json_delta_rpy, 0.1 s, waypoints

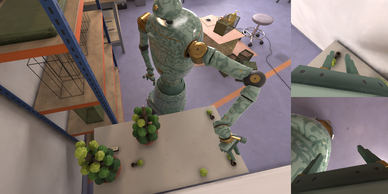R 27 -284 341, 0 1 -100, -1 -100 -1, 110. L 278 748 801, 0 73 -68, 100 0 -1, 35. Base. Camera 760 583 1715, -33 -45 -83, -76 65 -5

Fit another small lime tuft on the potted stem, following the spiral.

{"right": {"position": {"x": -0.2, "y": -0.1, "z": -0.3}, "rotation": {"roll": -0.1, "pitch": -0.1, "yaw": -0.1}}, "left": {"position": {"x": -1.5, "y": 6.4, "z": -12.8}, "rotation": {"roll": -0.2, "pitch": 0.2, "yaw": -0.4}}, "base": {"forward": -0.1, "left": 0.1, "turn_left": 0.0}}
